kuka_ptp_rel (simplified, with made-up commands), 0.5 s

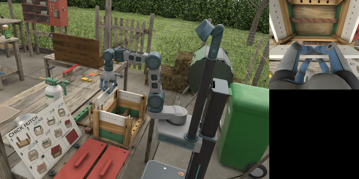R joints -22 13 3 95 0 82 -37, 548 111 290, 0 0 -100, 69 72 0, 15, tips 0 -18 155, 18 0 156, 0 17 156, -17 0 156. Torso joints 584. Base. Camera 4 1245 950, 26 -85 -45, -94 -33 8

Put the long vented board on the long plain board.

PTP_REL {A1 -0.33, A2 0.23, A3 0.24, A4 1.62, A5 0.04, A6 -1.86, A7 1.05}
GRIP(0.5)
SET_thumb({thumb_x 0.0, thumb_y -1.7, thumb_z 0.2})
SET_index({index_x -0.3, index_y 0.0, index_z -1.0})
SET_middle({middle_x 0.0, middle_y -0.1, middle_z -1.0})
SET_ring({ring_x 0.1, ring_y 0.0, ring_z -1.0})
